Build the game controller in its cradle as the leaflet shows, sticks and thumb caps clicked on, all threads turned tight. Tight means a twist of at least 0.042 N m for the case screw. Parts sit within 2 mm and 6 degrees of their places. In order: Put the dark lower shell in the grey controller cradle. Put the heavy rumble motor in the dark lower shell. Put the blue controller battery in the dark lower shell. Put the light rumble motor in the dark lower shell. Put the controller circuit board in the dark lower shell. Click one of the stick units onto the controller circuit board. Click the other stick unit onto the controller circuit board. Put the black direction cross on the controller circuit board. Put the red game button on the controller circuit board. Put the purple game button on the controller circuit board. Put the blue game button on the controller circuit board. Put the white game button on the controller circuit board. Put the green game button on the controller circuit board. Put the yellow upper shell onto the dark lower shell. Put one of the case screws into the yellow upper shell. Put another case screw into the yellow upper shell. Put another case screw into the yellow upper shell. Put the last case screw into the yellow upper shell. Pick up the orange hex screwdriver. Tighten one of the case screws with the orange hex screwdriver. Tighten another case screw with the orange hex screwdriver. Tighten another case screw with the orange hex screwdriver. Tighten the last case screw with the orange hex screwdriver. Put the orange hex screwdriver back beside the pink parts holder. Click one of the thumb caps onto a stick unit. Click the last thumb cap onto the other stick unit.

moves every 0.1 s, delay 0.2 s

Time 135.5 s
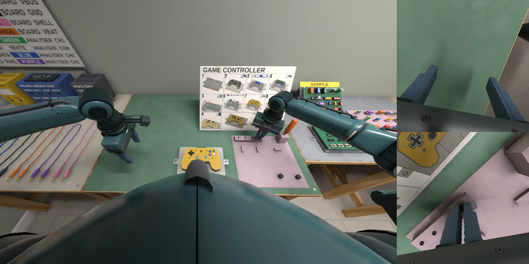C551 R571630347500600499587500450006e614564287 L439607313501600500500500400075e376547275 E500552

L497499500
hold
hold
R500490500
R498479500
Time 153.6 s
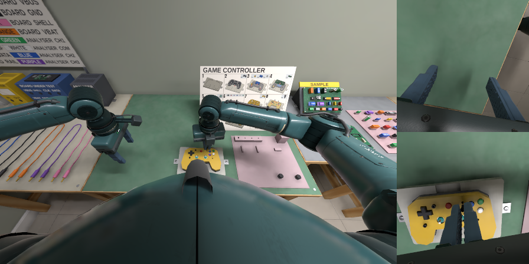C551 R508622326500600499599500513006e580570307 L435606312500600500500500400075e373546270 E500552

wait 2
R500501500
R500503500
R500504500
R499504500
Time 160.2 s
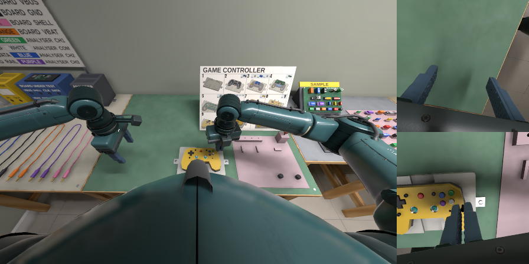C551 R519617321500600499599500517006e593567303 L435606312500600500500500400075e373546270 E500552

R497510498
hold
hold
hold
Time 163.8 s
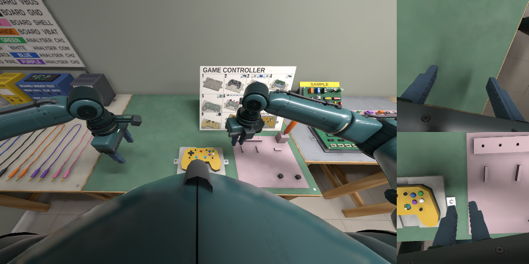C551 R543608327500600499598500521023e610559294 L435606312500600500500500400075e373546270 E500552

R550484517500494499500e522482480
R550484517500494500504e519482481
R550484517500495500500
R550484517500495499503
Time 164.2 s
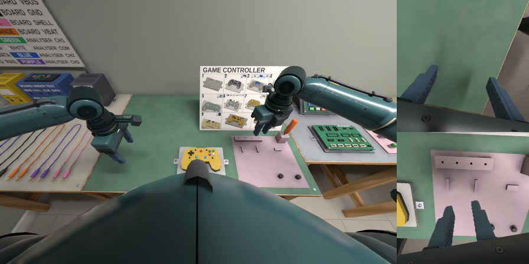C551 R562602334500600499596500529030e618553287 L435606312500600500500500400075e373546270 E500552

R550484517500495499500
R549484517500496500500
R546487515500496500500
R541492513
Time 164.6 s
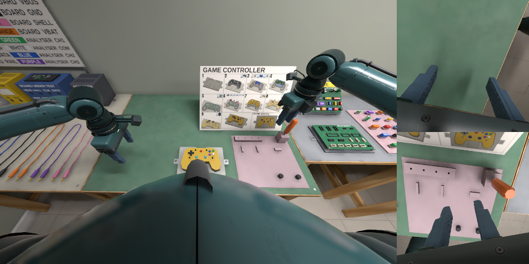C551 R584595342500600499594500535034e624548280 L435606312500600500500500400075e373546270 E500552

R527502509
R511511504500499499500
R503510501
hold
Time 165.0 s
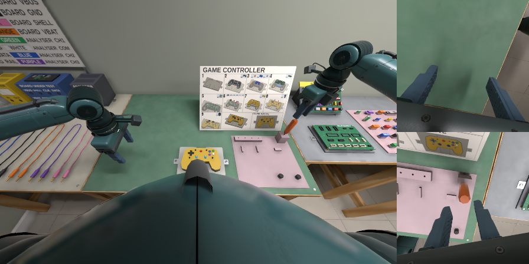C551 R598593347500600499592501538034e625546278 L435606312500600500500500400075e373546270 E500552

hold
hold
hold
R499506501
R499513502499500501500
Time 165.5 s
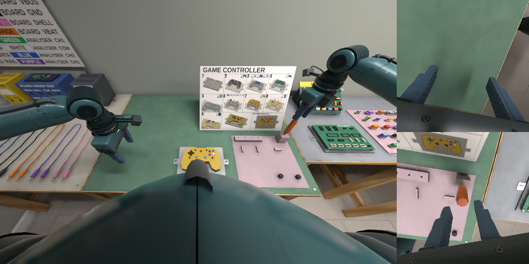C551 R598595347500600499592500539034e625547278 L435606312500600500500500400075e373546270 E500552

R500519501
R500522500
R500524500
R500525500e499504500
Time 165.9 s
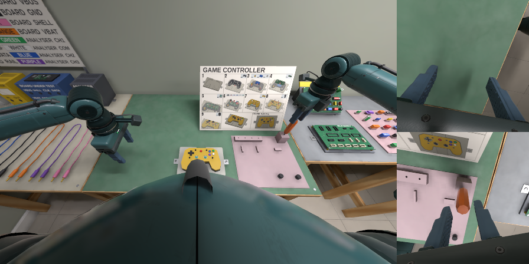C551 R598601347500600498592501539034e625548278 L435606312500600500500500400075e373546270 E500552

R500525500
R500523500
R500518500
R500510501
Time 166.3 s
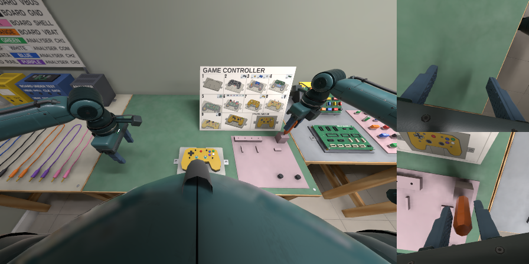C551 R598613347499600498592501539034e624551278 L435606312500600500500500400075e373546270 E500552

R500505500
hold
hold
R500499500500500500466
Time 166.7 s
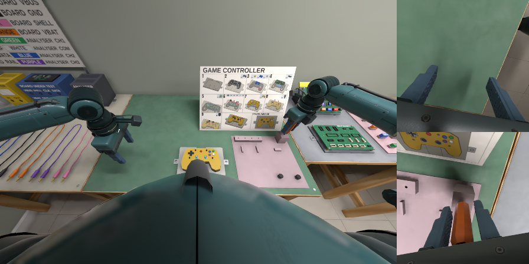C551 R598617347500600498592501539034e624553278 L435606312500600500500500400075e373546270 E500552

hold
hold
hold
hold
hold
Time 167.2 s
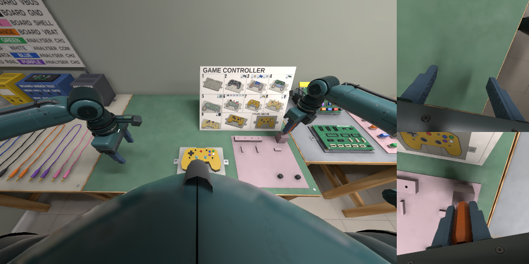C551 R598617347500600498592501539020e624553278 L435606312500600500500500400075e373546270 E500552

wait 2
R500491500
R500479500
R500465500
R499455500
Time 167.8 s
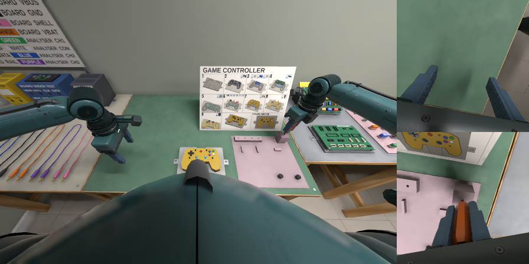C551 R598614347499600498592501539019e624552278 L435606312500600500500500400075e373546270 E500552

R494450498500499500500
R486453495499494500500
R472471490499477500500
R459491486500460500500e497497506
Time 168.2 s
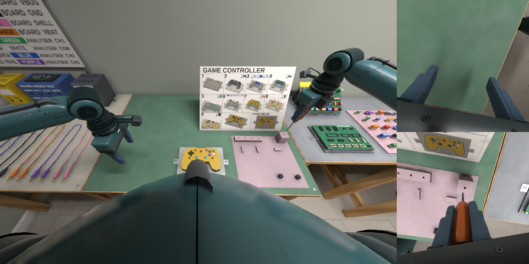C551 R596594347500600498591501541019e625548278 L435606312500600500500500400075e373546270 E500552

R456502486500451500500e496500507
R459505486500448500500e495502508
R462505487500447501500e494503509
R465505488500447501500e493503510
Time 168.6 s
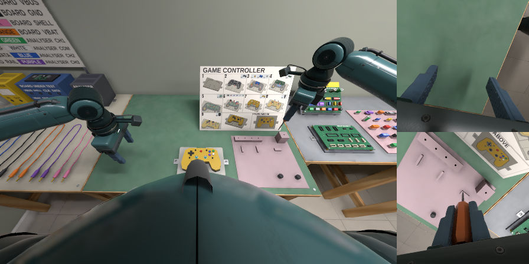C551 R580590341501600498551501586019e623546281 L435606312500600500500500400075e373546270 E500552

R467505489500447500500
R468504490500447500500
R469504490499447501500
R470504490499446501500
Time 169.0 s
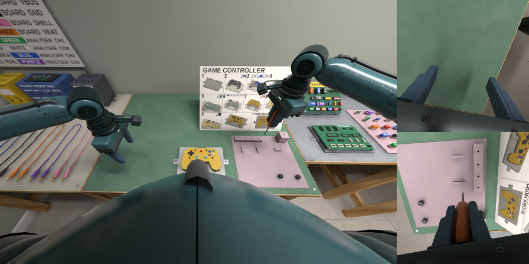C551 R565592335501600499473501596019e620547285 L435606312500600500500500400075e373546270 E500552

R470504490500446501500
R469504490500447501500e488501514
R469505489500447500500e486500515
R468504489500447500500
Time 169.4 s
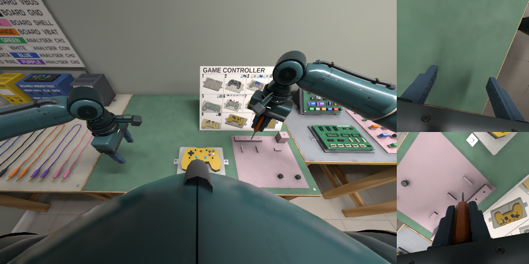C551 R551594330500600499411501546019e615549291 L435606312500600500500500400075e373546270 E500552

R466504488500446501500
R465505488500446501500
R462505487500447500500
R460505486500450500500
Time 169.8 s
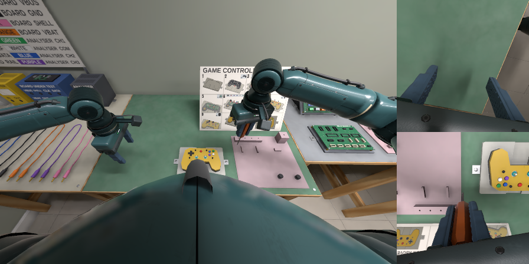C551 R537596325500600500406500467019e608550298 L435606312500600500500500400075e373546270 E500552

R461505487500458500500
R465505488500467500500
R474506491500479501500
R485507495500490501500
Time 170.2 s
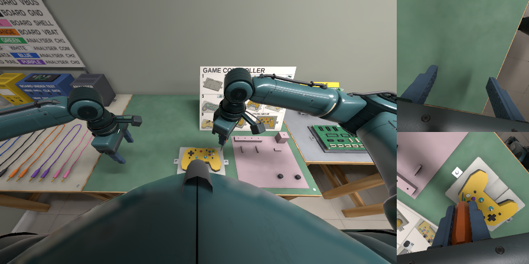C551 R520598319500600500449500414019e595552307 L435606312500600500500500400075e373546270 E500552

R494505498
R498502499500499500500
hold
hold
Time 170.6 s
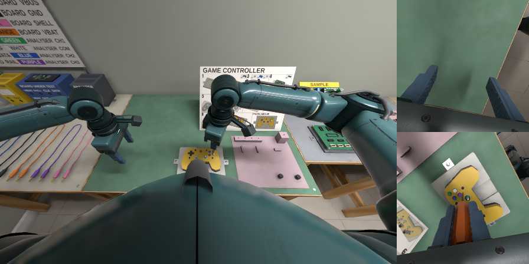C551 R514601317500600500462500407019e589554310 L435606312500600500500500400075e373546270 E500552

hold
R501504500
R502509500
R501510501500500499500
R500509501
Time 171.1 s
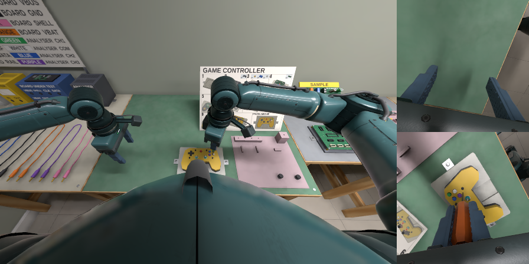C551 R514602317500600499463500407019e589554309 L435606312500600500500500400075e373546270 E500552

R500509500
R500509499
R500508500
R500506500500504500500
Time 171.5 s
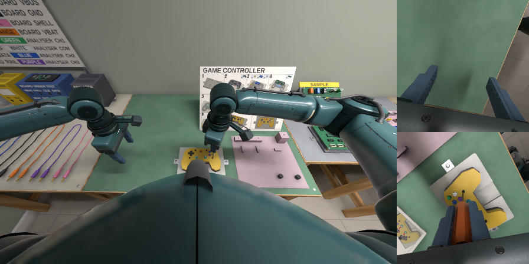C551 R515606317501600500463500407019e589556309 L435606312500600500500500400075e373546270 E500552

R500503500500524500500
R500502500499546500500e500505499
R500502500499556500500
R500502500500558500500
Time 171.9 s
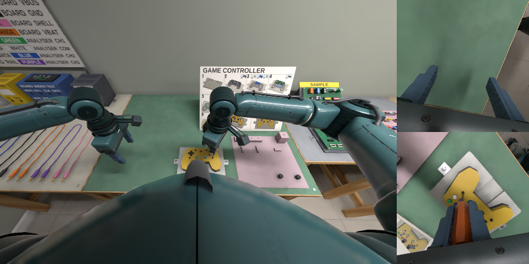C551 R514608317501600499433500426019e588558309 L435606312500600500500500400075e373546270 E500552

R500502500500558500500
R500502500500558500500
R500502500500558500500
R500502500500559500500
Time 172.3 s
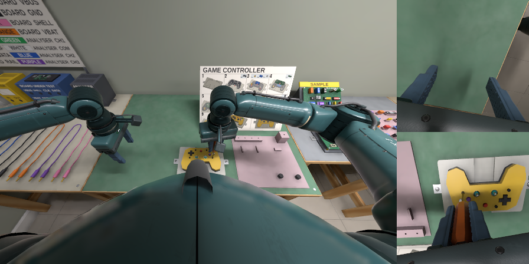C551 R514608317500600499400500493019e588561308 L435606312500600500500500400075e373546270 E500552

R500502500500559501500
R500502500500558501500e500503498
R500502500499558500500e501498500
R500502500499558500500
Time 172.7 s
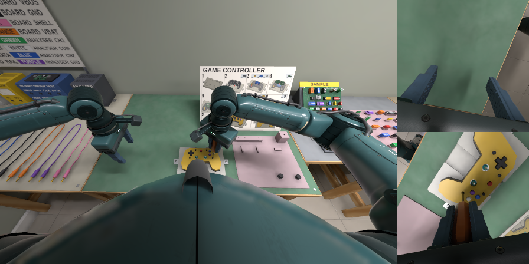C551 R514608317499600499431500572019e588566306 L435606312500600500500500400075e373546270 E500552

R500502500500558500500e501501499
R500502500500558500500e501499500
R500502500500558501500
R500502500500559501500e501500500
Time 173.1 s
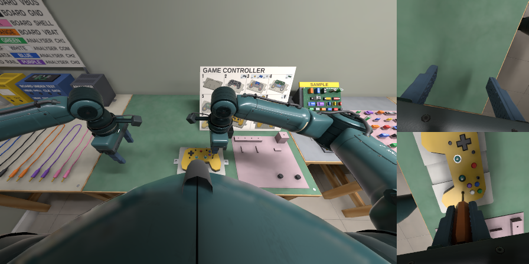C551 R514608317499600500510500599019e588566306 L435606312500600500500500400075e373546270 E500552

R500502500500558500500
R500502500499558500500e499501500
R500502500500558500500e501497501
R500502500500558501500
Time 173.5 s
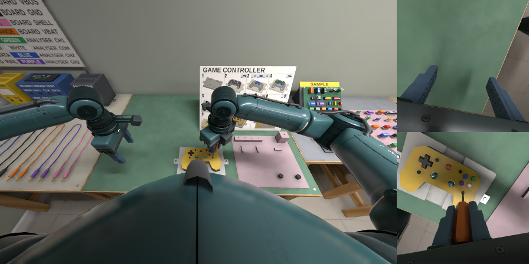C551 R514608317500600500583500556019e588566306 L435606312500600500500500400075e373546270 E500552

R500502500500559501500e501499500
R500502500500558500500e500497501
R500502500500558500500e499500500
R500502500500558500500e499498501
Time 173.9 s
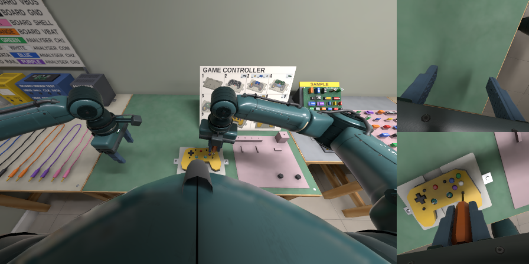C551 R514608317500600501596500472019e588565306 L435606312500600500500500400075e373546270 E500552

R500502500500558500500
R500502500500554500500e499507498
R500502500500534500500
R501502500500511500500
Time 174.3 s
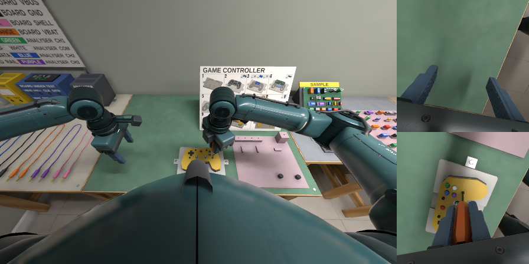C551 R514608317501600500541500409019e587565306 L435606312500600500500500400075e373546270 E500552

R501499500500495500500
R500496500500487500500
R500496500500490500500
R500498500500496500500
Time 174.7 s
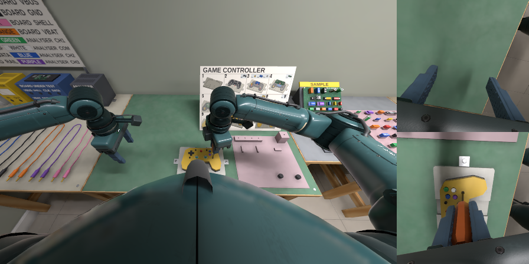C551 R515608317501600500529500404019e587566306 L435606312500600500500500400075e373546270 E500552

hold
hold
R500500500500476500500
R500499500500452500500
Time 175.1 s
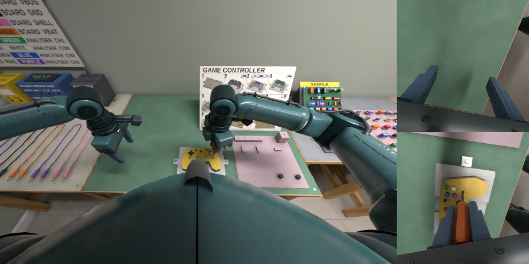C551 R515607317501600500536500407019e587565306 L435606312500600500500500400075e373546270 E500552

R500499501500443500500
R500499500500443500500
R501500500500443500500e504486503
R500500500500442500500
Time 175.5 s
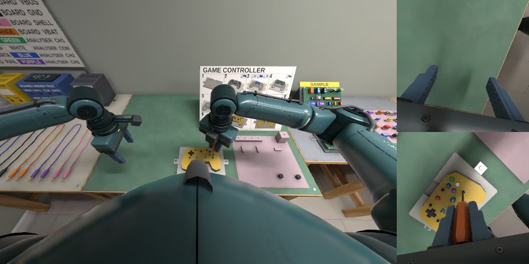C551 R515607317500600500587500450019e588563307 L435606312500600500500500400075e373546270 E500552

R500500501500443500500
R500500500500443500500
R500499500500442500500
R500499500500442500500
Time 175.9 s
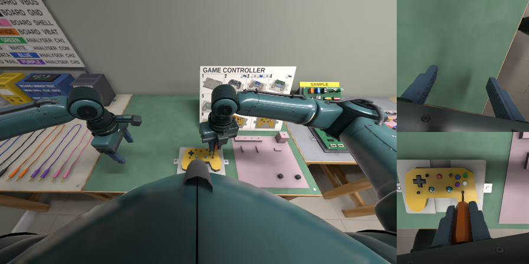C551 R515607317499600500594501534019e589558308 L435606312500600500500500400075e373546270 E500552

R500500500500443500500
R499500500501443500500
R500500500501442500500e500490502
R500500500500442500500
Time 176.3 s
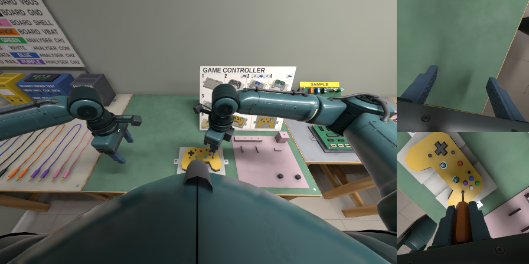C551 R515607317499600499535501594019e590555309 L435606312500600500500500400075e373546270 E500552

R500500500500443500500
R500499500500443500500
R500499500500442500500
R500500500501442500500
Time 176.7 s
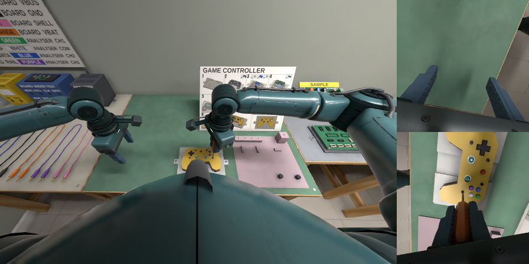C551 R515607317499600499450501587019e590552309 L435606312500600500500500400075e373546270 E500552

R500500500501443500500
R500500500500443500500e500491502
R500500499500442500500
R500499500500442500500
